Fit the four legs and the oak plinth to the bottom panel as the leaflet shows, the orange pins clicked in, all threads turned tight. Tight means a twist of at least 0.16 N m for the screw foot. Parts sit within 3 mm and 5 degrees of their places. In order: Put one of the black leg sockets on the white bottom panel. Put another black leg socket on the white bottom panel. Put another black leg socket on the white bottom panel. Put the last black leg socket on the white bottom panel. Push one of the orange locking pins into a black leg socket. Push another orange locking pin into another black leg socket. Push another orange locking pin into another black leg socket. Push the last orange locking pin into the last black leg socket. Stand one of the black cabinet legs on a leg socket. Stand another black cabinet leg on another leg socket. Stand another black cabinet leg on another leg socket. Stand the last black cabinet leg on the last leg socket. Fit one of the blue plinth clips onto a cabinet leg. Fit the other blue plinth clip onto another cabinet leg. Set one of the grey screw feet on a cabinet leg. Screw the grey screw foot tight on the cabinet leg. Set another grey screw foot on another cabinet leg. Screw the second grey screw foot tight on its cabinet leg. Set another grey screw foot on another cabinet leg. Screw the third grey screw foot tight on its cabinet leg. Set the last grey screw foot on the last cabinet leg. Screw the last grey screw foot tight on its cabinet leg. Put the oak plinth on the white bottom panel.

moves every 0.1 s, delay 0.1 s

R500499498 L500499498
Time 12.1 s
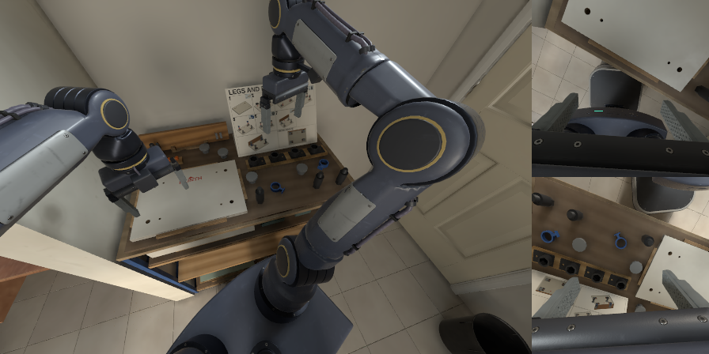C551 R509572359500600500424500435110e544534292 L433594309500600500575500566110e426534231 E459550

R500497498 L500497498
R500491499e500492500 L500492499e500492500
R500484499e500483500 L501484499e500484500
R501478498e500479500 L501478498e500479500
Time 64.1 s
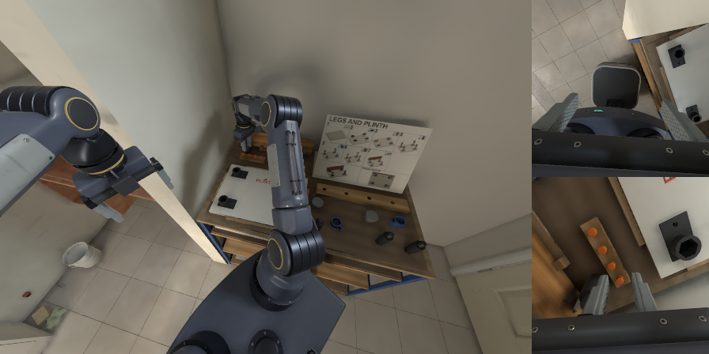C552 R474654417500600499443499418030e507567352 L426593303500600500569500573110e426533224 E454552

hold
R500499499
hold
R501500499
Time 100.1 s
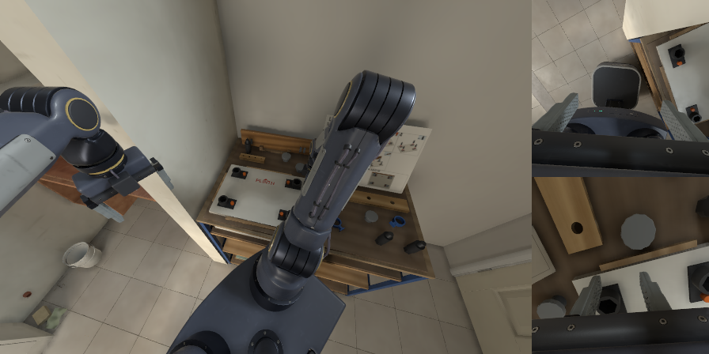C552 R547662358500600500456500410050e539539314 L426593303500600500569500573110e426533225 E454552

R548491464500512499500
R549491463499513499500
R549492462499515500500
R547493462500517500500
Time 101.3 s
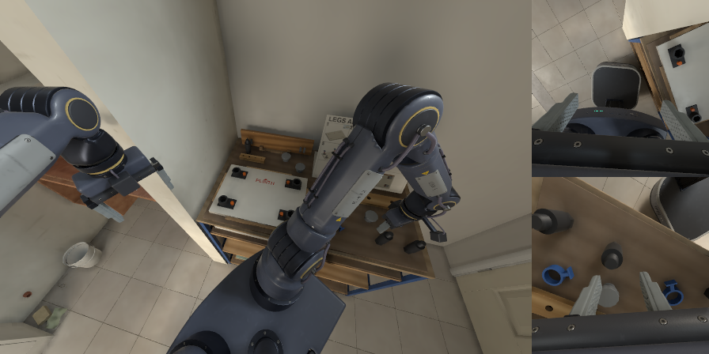C552 R606654310499600500404500473050e549542311 L426593303500600500569500573110e425533225 E454552

hold
R500499499500500500500
R500499499
hold
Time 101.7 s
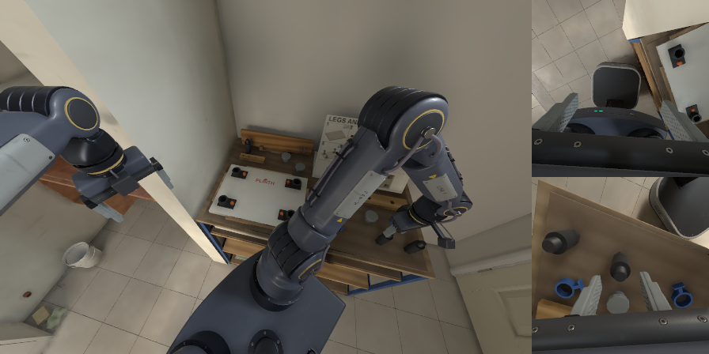C552 R609653306500600500402500479050e551543311 L426593303500600500569500573110e426533225 E454552

hold
hold
R499500500
hold
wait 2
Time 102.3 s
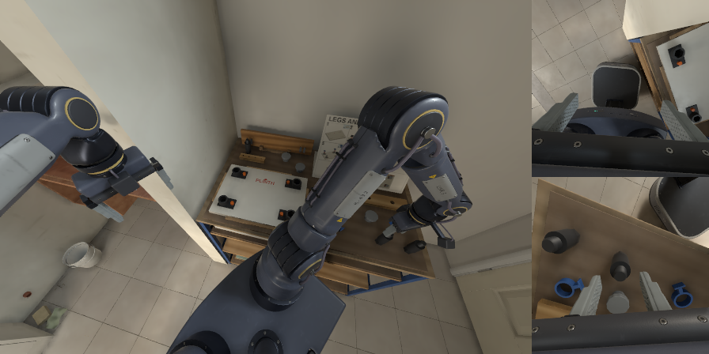C552 R609653307500600500402500479050e551543312 L426593303500600500569500573110e426533225 E454552

R500507499500497500500
R500514500500494500500
R500517500
R499517499
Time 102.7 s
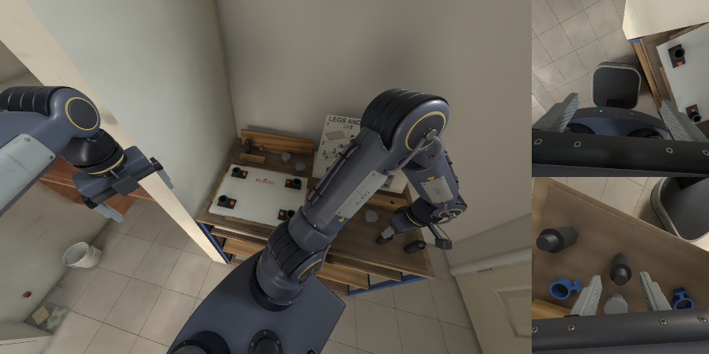C552 R609657307500600500403500474050e553544312 L426593303500600500569500573110e426533225 E454552

R499518498
R499518499
R500516499
R500513499
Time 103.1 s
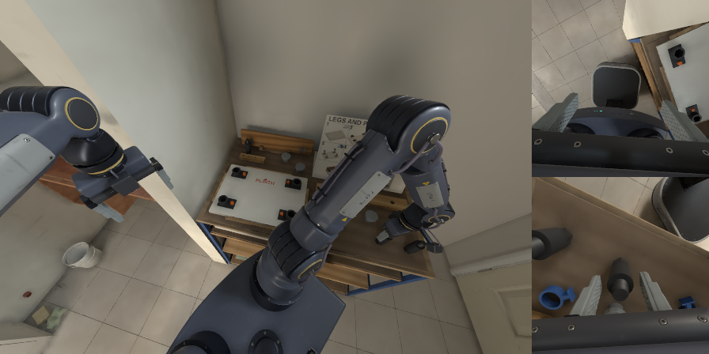C552 R609665307500600500403500474050e557548314 L426593303500600500569500573110e426533225 E454552

R499507499
R499502499
hold
R500499499500499500476
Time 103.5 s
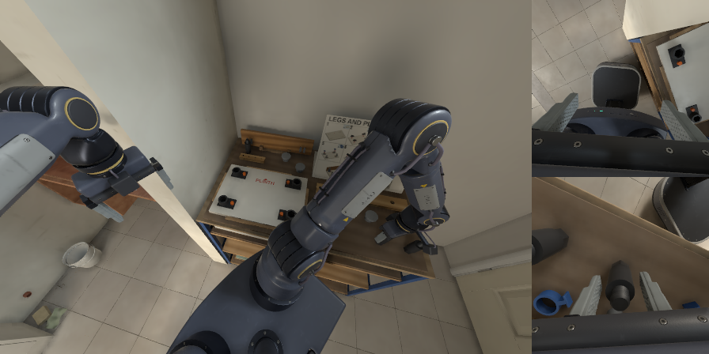C552 R609668307500600500403500474050e560549315 L426593303500600500569500573110e426533225 E454552

hold
hold
hold
hold
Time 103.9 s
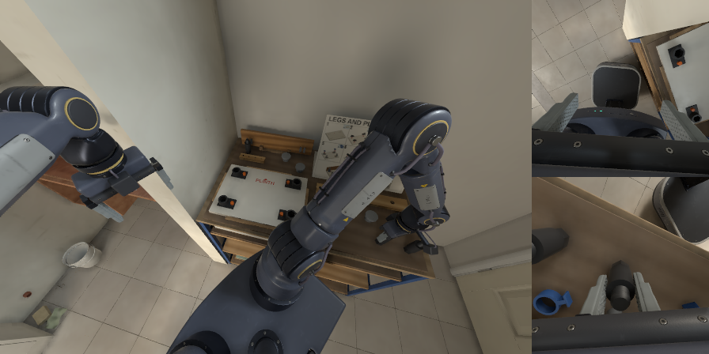C552 R609668307500600500404500473032e560549315 L426593303500600500569500573110e426533225 E454552

hold
hold
R500500499501500500492
hold
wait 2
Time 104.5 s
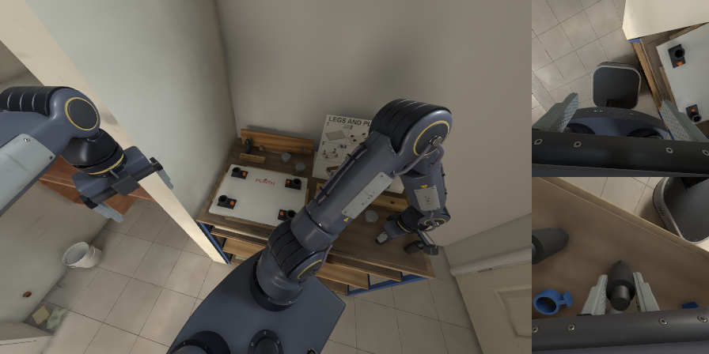C552 R609668307500600500404500473032e560549315 L426593303500600500569500573110e426533225 E454552

hold
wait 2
R499489499
R497480501500501499500
R486481507500503500500
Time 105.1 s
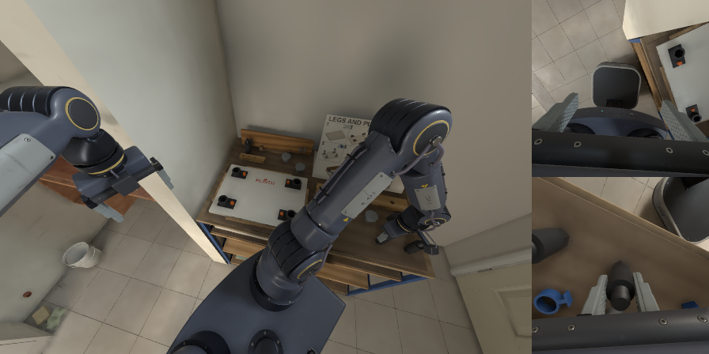C552 R609667307500600500404500473032e558549314 L426593303500600500569500573110e425533225 E454552

R473487514500505500500
R461493521500508500500
R454498525500510500500
R450500527500510501500
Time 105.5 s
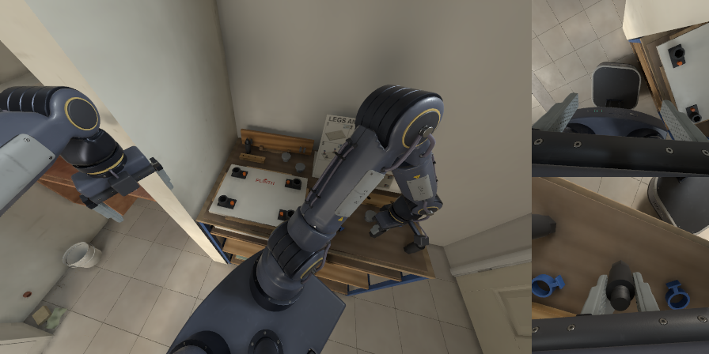C552 R599661313501600500402501481032e548542312 L426593303500600500569500573110e426533225 E454552

R451499526500510501500
R451498525501510500500
R449497523501511500500
R448495520500509501500
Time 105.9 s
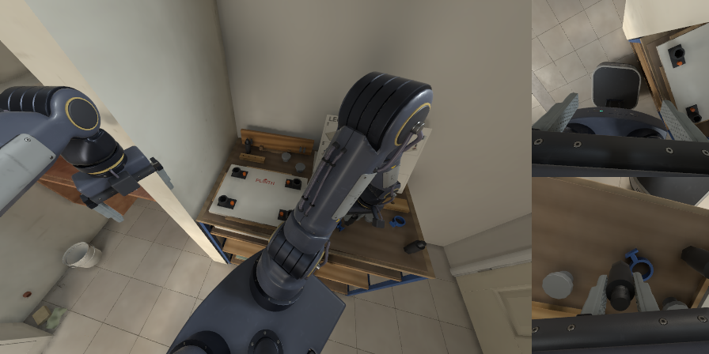C552 R577661325501600500400501496032e538536307 L426593303500600500569500573110e426533225 E454552

R447493519500506501500
R447491515
R446489513501502501500
R448488510
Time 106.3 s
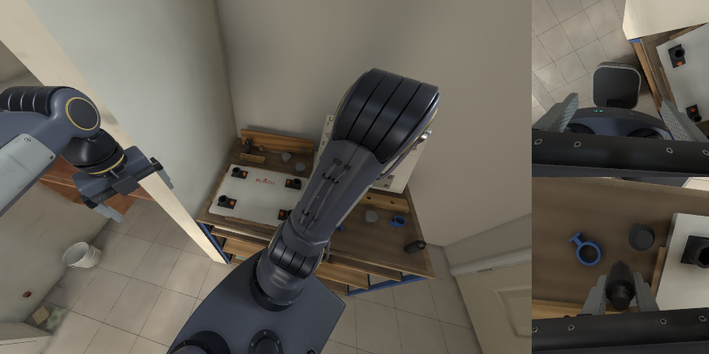C552 R554658333501600500400501505032e533533298 L426593303500600500569500573110e426533225 E454552

R450488508
R461490505
R474493503
R486496501
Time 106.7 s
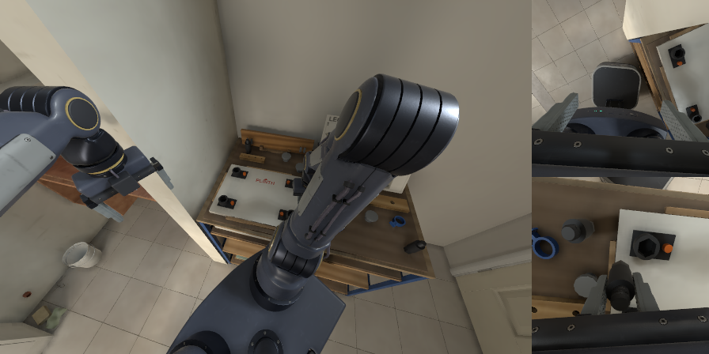C552 R534654337501600501400501505032e532531291 L426593303500600500569500573110e426533225 E454552

hold
hold
hold
hold
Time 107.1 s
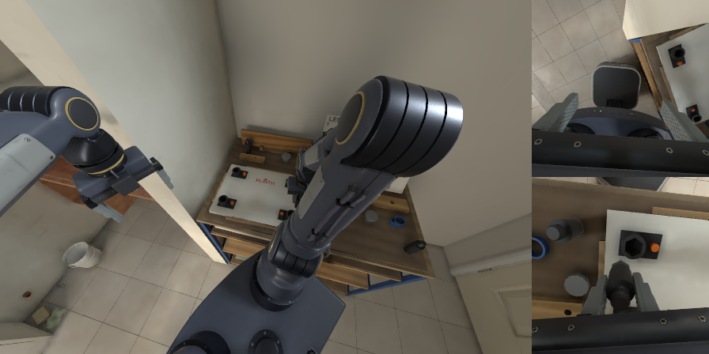C552 R530653338500600501400500506032e532531291 L426593303500600500569500573110e426533225 E454552

R494500492499502500500
R487501486499503500500
R485502484500503500500e494498494
R486503485499503500500e495499497
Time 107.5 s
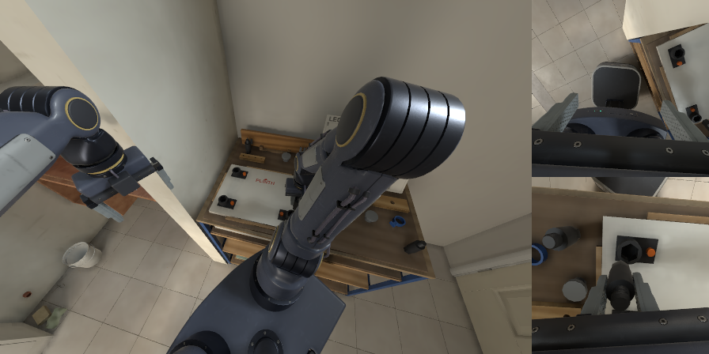C552 R527653335500600500400500508032e531531289 L426593303500600500569500573110e426533225 E454552

R491506490
R496509495
R500510498
R500510499
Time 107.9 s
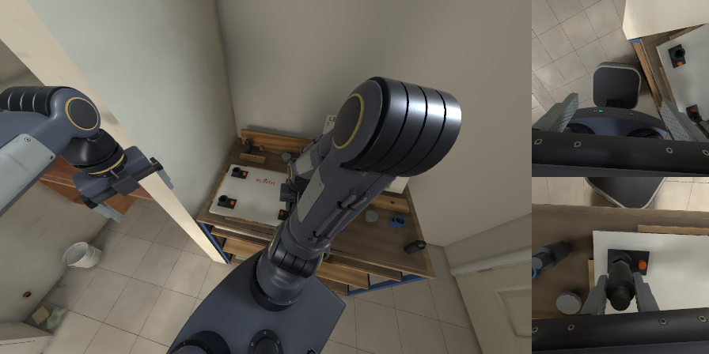C552 R523656331500600499401500511032e531531291 L426593303500600500569500573110e426533225 E454552

R500509499
R500509499
R500509499
R500508499
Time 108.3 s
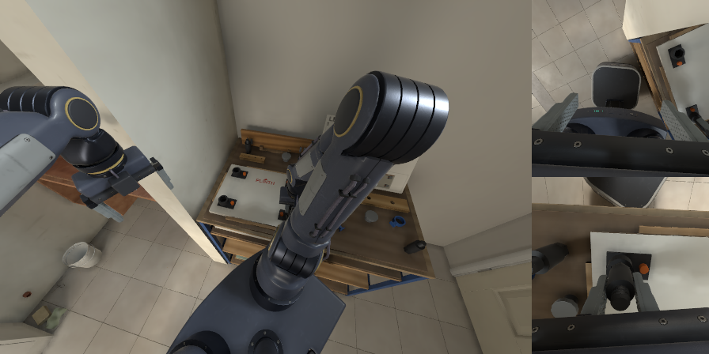C552 R523661331500600499401500511032e533532297 L426593303500600500569500573110e426533225 E454552

R500505499
hold
hold
hold
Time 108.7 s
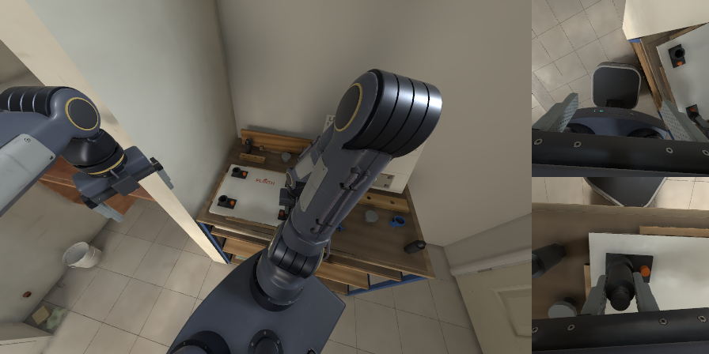C552 R523663331500600499401500511032e534533300 L426593303500600500569500573110e426533225 E454552

R500501499500500500518
hold
hold
hold
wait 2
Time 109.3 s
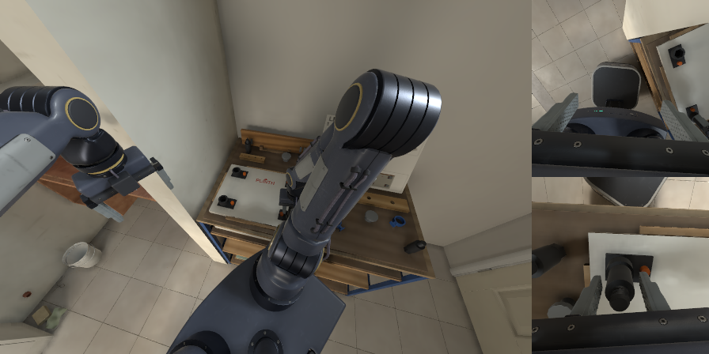C552 R523663331500600499401500511050e534533301 L426593303500600500569500573110e426533225 E454552

hold
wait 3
R501499498
hold
hold
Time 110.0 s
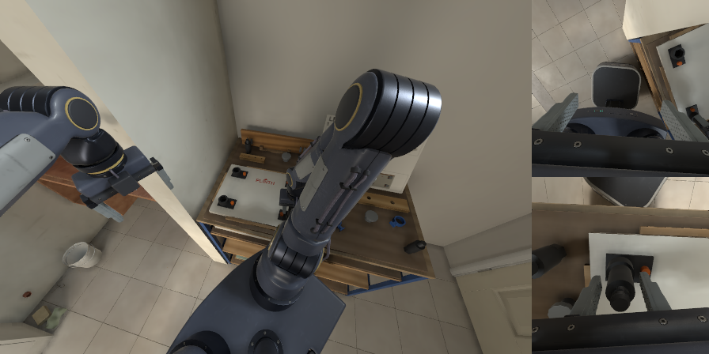C552 R523663331500600499401500511050e534533300 L426593303500600500569500573110e426533225 E454552

hold
R501489499
R501478499
R500470498
R502468497501498500500
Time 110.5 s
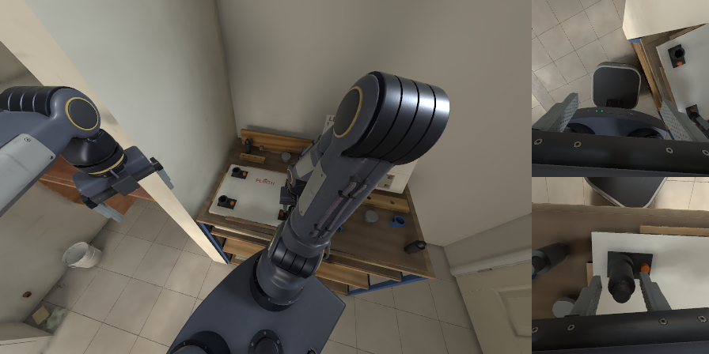C552 R524658331500600499401501511050e532531294 L426593303500600500569500573110e426533225 E454552

R510474494502485501500
R519484489503469501500
R526493486504459501500
R529498485505454501500
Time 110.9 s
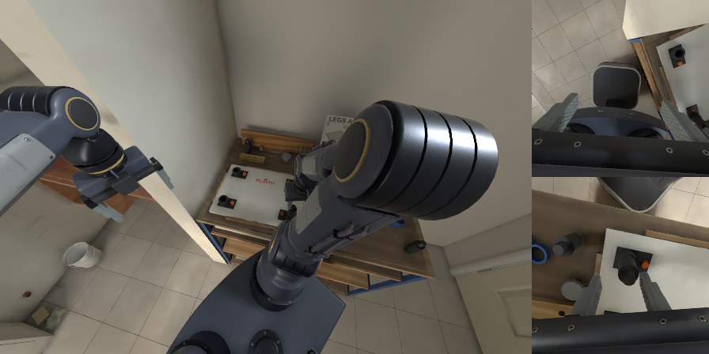C552 R528648329499600502401499488050e528530276 L426593303500600500569500573110e426533225 E454552

R528504486504454502500
R529509488504455502500
R528512491503458502500e518502508
R522512493502466502500e516501515
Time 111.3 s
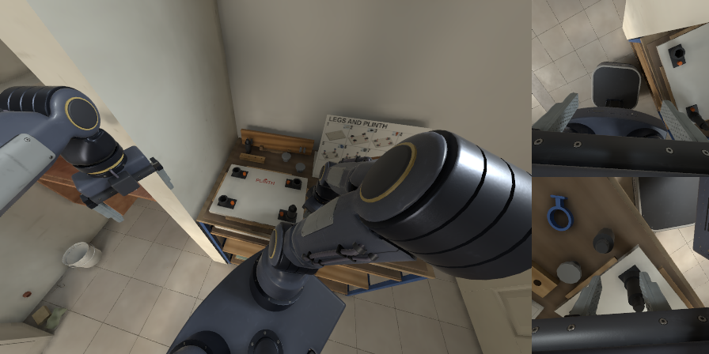C552 R541650323491599507436499423050e535533270 L426593303500600500569500573110e426533225 E454552

R515510496501476501500
R508505498501488500500
hold
hold
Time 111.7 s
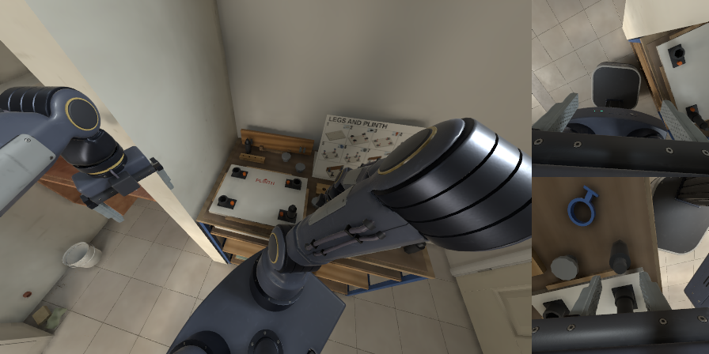C552 R547653321487599505461499408050e539533273 L426593303500600500569500573110e426533225 E454552

R500500499500500499500
R500500499
hold
R501501498500496500500
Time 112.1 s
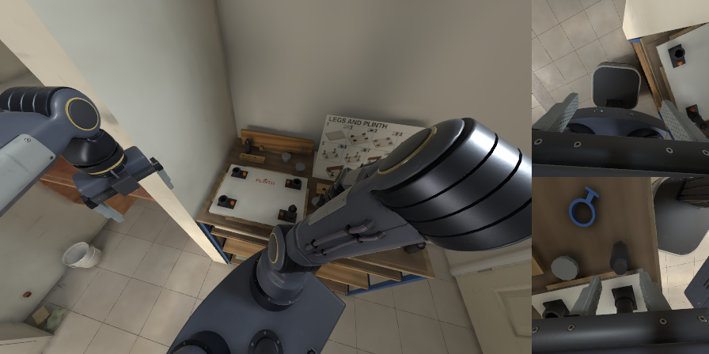C552 R547653321488599505462500408050e539533273 L426593303500600500569500573110e426533225 E454552

R503505497500488501500
R504510497500484501500
R503515498500488500500
R501519498500493500500
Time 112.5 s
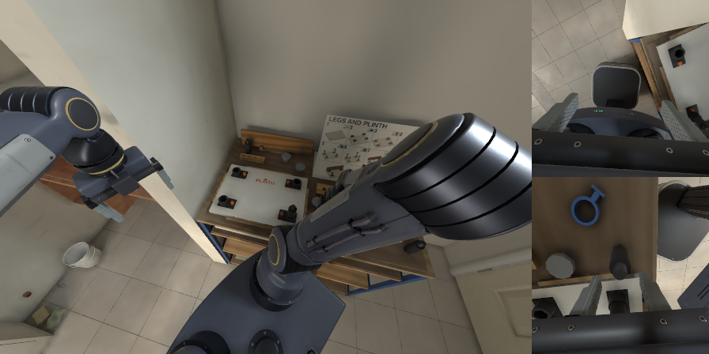C552 R548656320486599503475499403050e541533277 L426593303500600500569500573110e426533225 E454552

R500520498
R500518499
R500513499
R501511499
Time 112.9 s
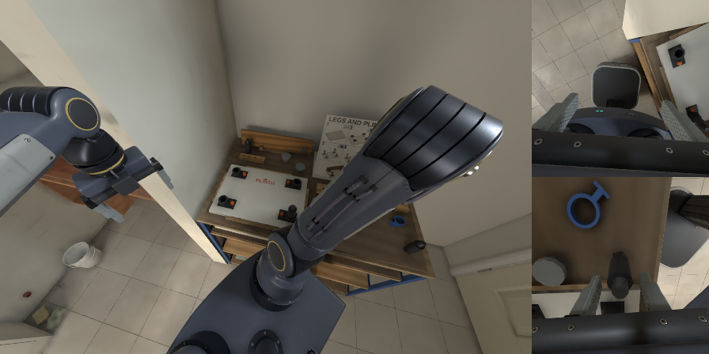C552 R548664320486599502481499402050e542534291 L426593303500600500569500573110e426533225 E454552

R501509499501501500477
R500505499
R500501498500500500500
hold
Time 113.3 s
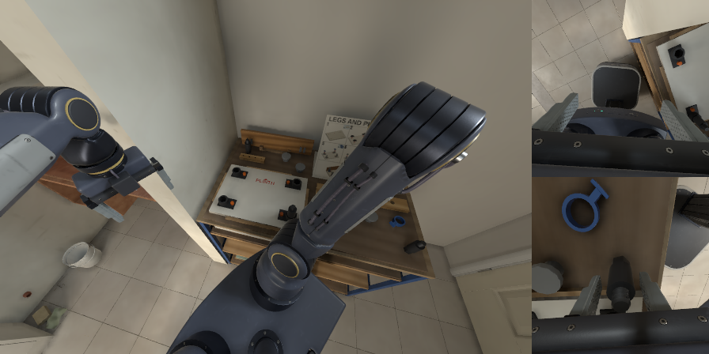C552 R548668320486599503481500402044e545536296 L426593303500600500569500573110e426533225 E454552

hold
hold
R500499499500500500492
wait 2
R500495500
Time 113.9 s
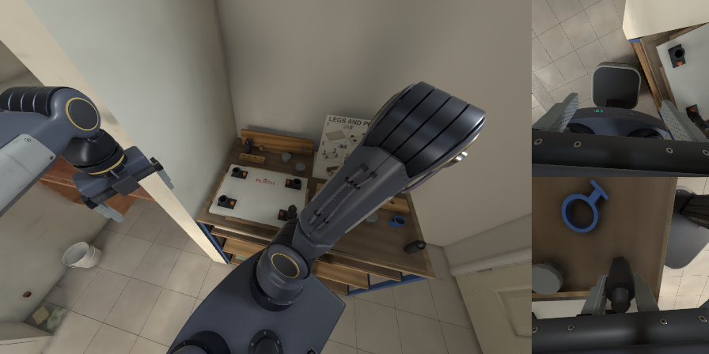C552 R548668320486599503481500402032e545536296 L426593303500600500569500573110e426533225 E454552

R500491500500500499500
R499490498500500500500
R498491498
R499489499
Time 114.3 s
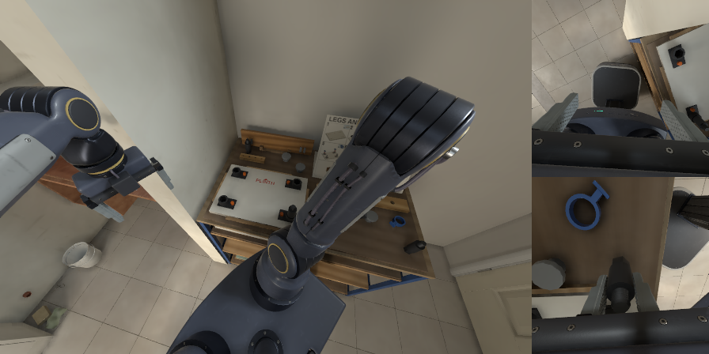C552 R548665320486599502481500402032e541534296 L426593303500600500569500573110e426533225 E454552

R494487508500494500500
R486484519500486500500
R477483531500477500500
R470484539500472500500
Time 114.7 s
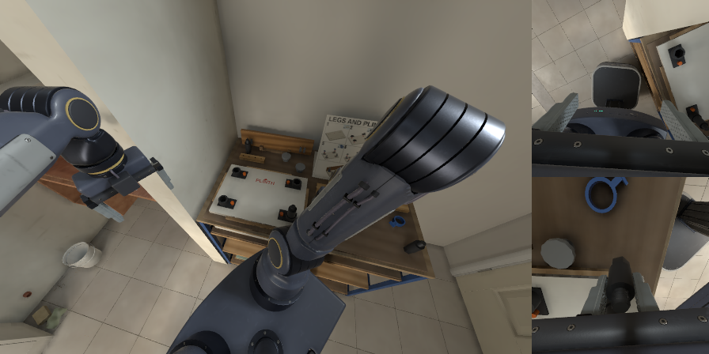C552 R544659326486599500495499400032e541533288 L426593303500600500569500573110e426533225 E454552

R463485540500470501500
R458487535501471501500
R452489527501477501500
R447491517500485501500
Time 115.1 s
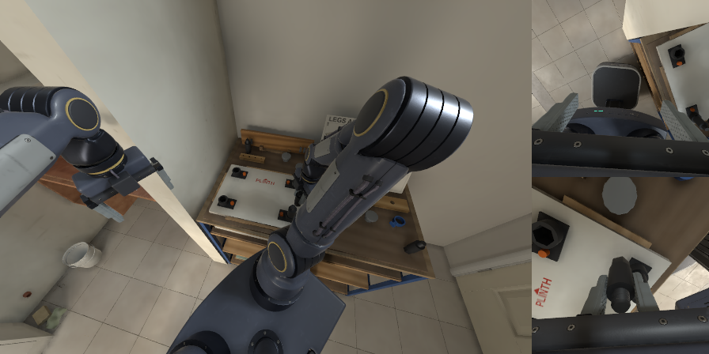C552 R527653342487599494538499407032e540534296 L426593303500600500569500573110e426533225 E454552

R443493509500491501500
R442494502501495501500
R442496498501497501500
R441496497500497501500
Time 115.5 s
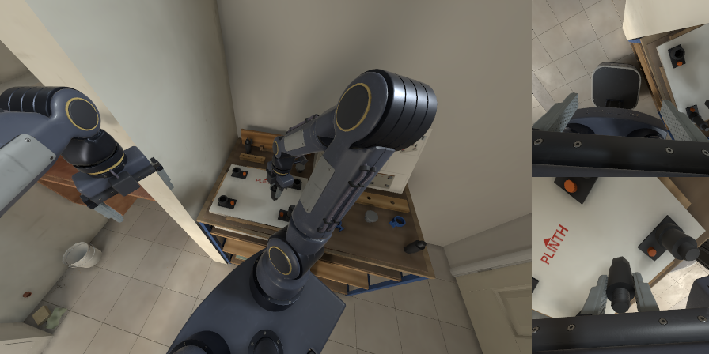C552 R503650346488599493550500413032e536534303 L426593303500600500569500573110e426533225 E454552

R442496497500497501500
R442496497500497501500
R443496498500497501500
R442496498500497501500
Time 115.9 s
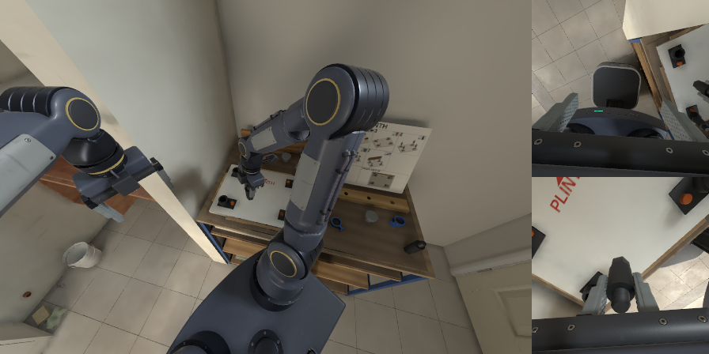C552 R474649346489599492555500416032e522535313 L426593303500600500569500573110e426533225 E454552

R443496498500497501500
R445496498500497501500
R454497498500497501500
R468498498500498501500
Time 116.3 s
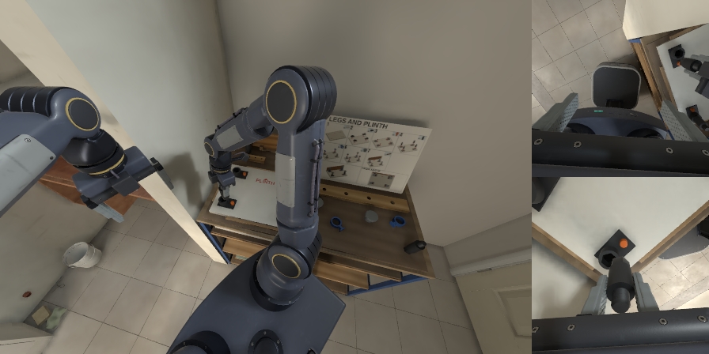C552 R453648345489599491558500419032e511537318 L426593303500600500569500573110e426533224 E454552

R482498498
hold
R500499499
hold
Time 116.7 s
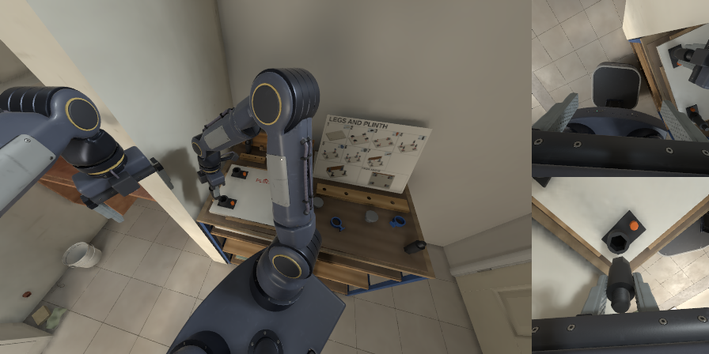C552 R447647345488599491559500419032e505539319 L426593303500600500569500573110e426533224 E454552

hold
R504504502
R509510506501500499500
R510514507
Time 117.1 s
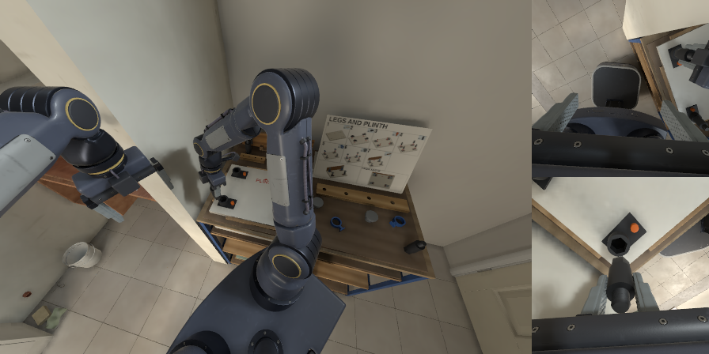C552 R448650347488599491559500419032e505539320 L426593303500600500569500573110e426533224 E454552

R509514506
R506512503
R503511501
R501510499
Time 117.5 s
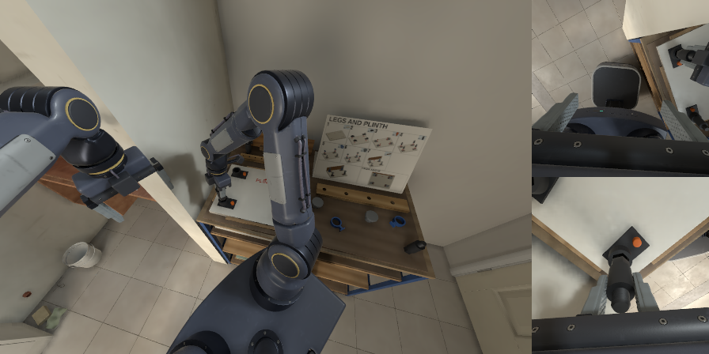C552 R451655349489599492559500419032e503540323 L426593303500600500569500573110e426533224 E454552

R501509499
R501509499
R500509499
R500509499
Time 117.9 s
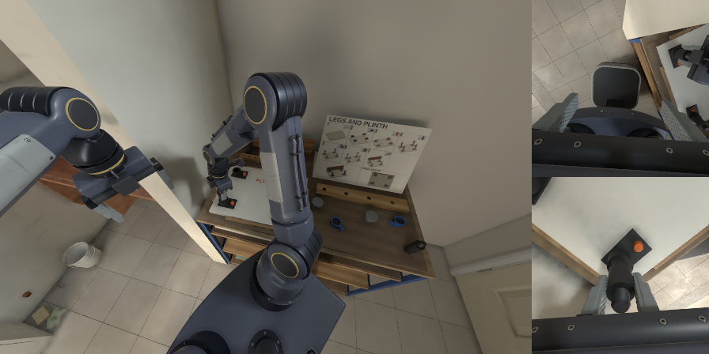C552 R451660349489599492559500419032e501542325 L426593303500600500569500573110e426533224 E454552

R500508499
R501505499
hold
hold
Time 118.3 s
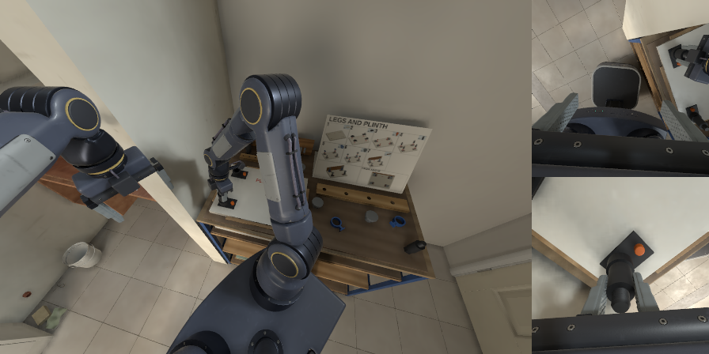C552 R451662349489599492559500419032e499543326 L426593303500600500569500573110e426533224 E454552

R500500500500500500518
hold
hold
hold
R501500499
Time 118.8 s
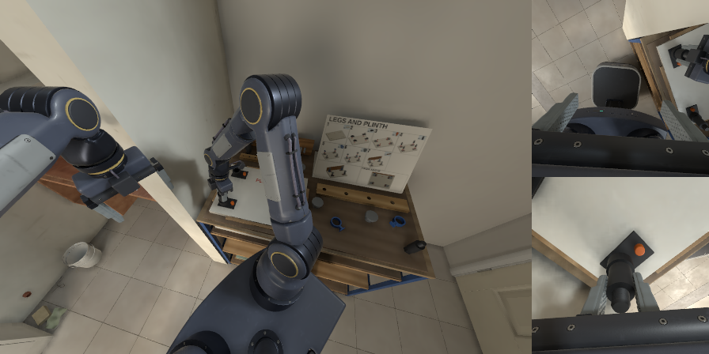C552 R451662349489599491559500419039e499544327 L426593303500600500569500573110e426533224 E454552

hold
hold
R500499499
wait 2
R500489499
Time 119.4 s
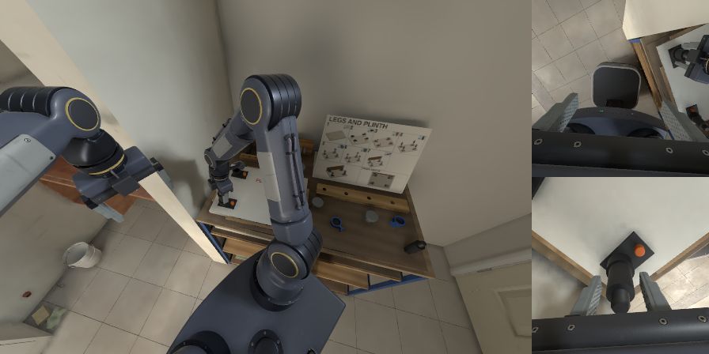C552 R451663349489599492559500419050e499544327 L426593303500600500569500573110e426533224 E454552

R500478499
R500470499
R501469502500500499500
R505476515501499498500
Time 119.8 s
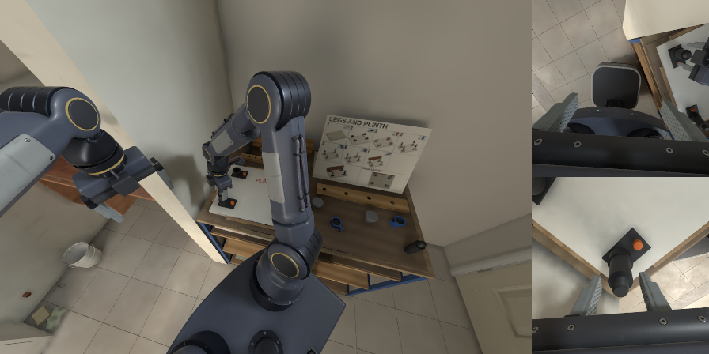C552 R451655349488599492559500419050e504541323 L426593303500600500569500573110e426533224 E454552

R509486530502498498500
R512494543503497497500
R514499551503497496500
R515500554503497495500
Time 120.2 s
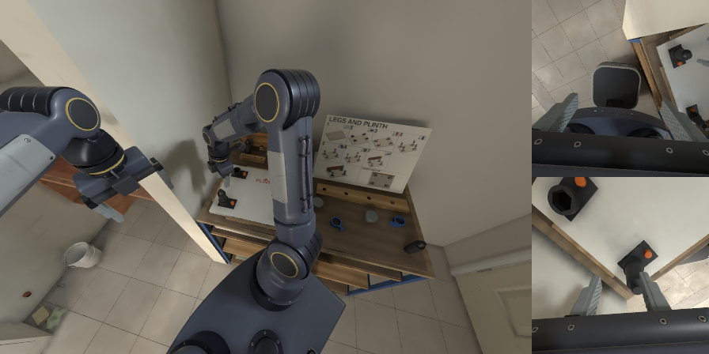C552 R454648361492599494561500421050e506541324 L426593303500600500569500573110e426533225 E454552

R516500554504497495500
R516501554504497496500
R515502555504497496500
R515503555504497496500
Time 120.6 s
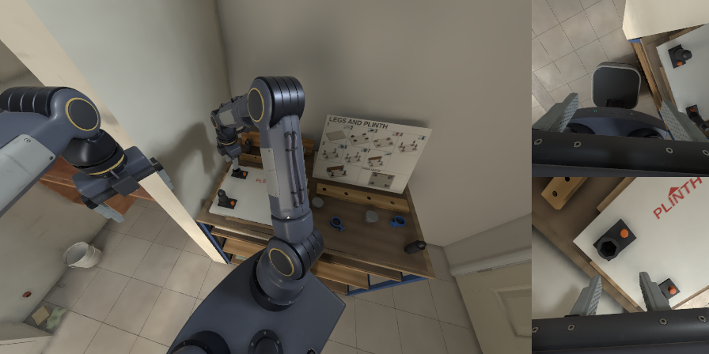C552 R462648389500600499565499424050e500550336 L426593303500600500569500573110e426533224 E454552

R514504553504497496500
R514505554504497496500e487529524
R514505553505497497500e488532524
R513505551505497497500
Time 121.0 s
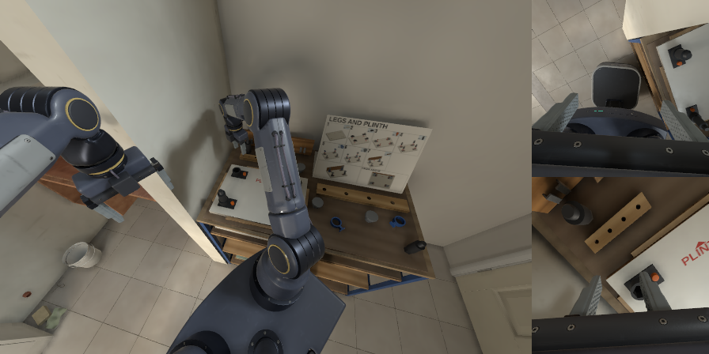C552 R467650410505600503568499427050e497559344 L426593303500600500569500573110e426533224 E454552

R514505549504498497500
R511504539503498497500
R506502525503499498500
R502500512
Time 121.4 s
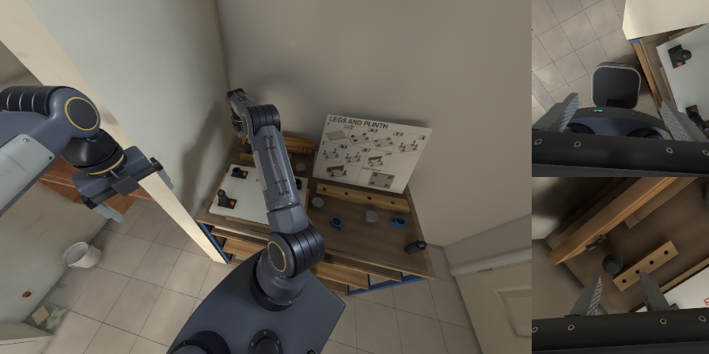C553 R473653430509599508571499430050e494575354 L426593303500600500569500573110e426533224 E454552

R501499503
hold
hold
hold
hold
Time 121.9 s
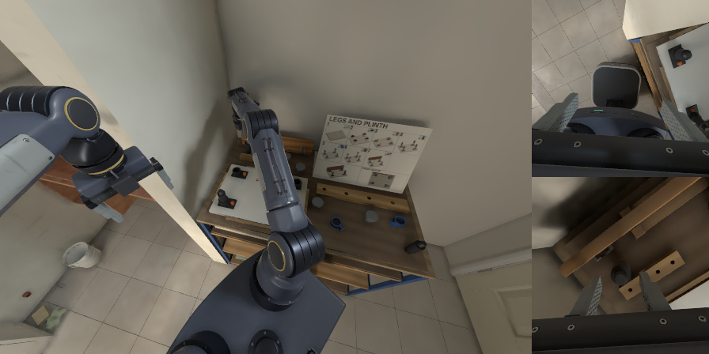C552 R473653434510599510571500430050e493579356 L426593303500600500569500573110e426533224 E454552

R499498499
hold
hold
R500498498
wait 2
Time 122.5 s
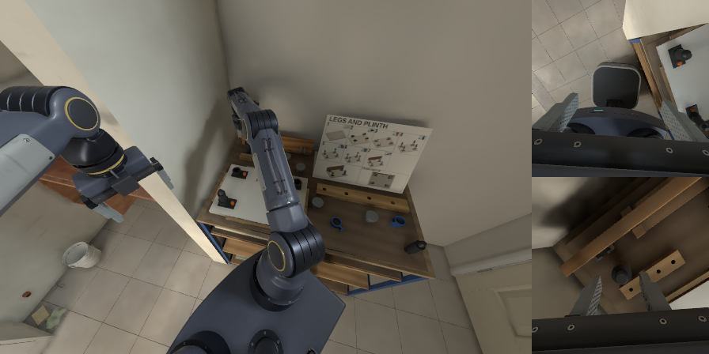C552 R473653434510599510571500430050e493579356 L426593303500600500569500573110e426533224 E454552

R501506498500505500500
R501514497500509500500
R501517498500507500500
R500516498
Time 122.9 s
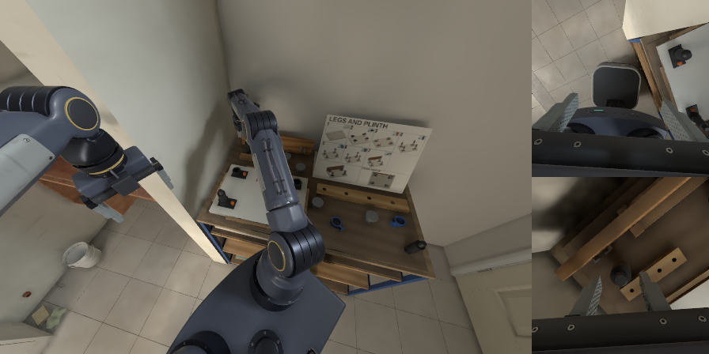C552 R473656434511599509566500425050e493580356 L426593303500600500569500573110e426533224 E454552

R500517498
R500517498
R500515499
R500513499
